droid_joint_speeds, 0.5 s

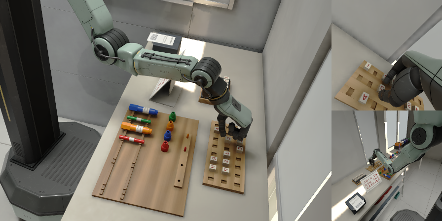R joints 10 31 74 11 -70 -18, 774 -62 50, 0 0 -100, 99 13 0, 9, tips 19 36 149, 21 76 150, 8 52 90, -13 48 79. Torso joints 638. Base. Camera 767 -869 805, -20 72 -67, 93 36 11

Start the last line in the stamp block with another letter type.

[0.00, 0.00, -0.06, 0.01, 0.07, -0.01, 1.00, 0.000, 0.012, 0.000, 0.002, -0.013, 0.000, 0.000, 0.000, 0.000, 0.000, 0.000, 0.000, 0.000, 0.000, 0.000, 0.000]
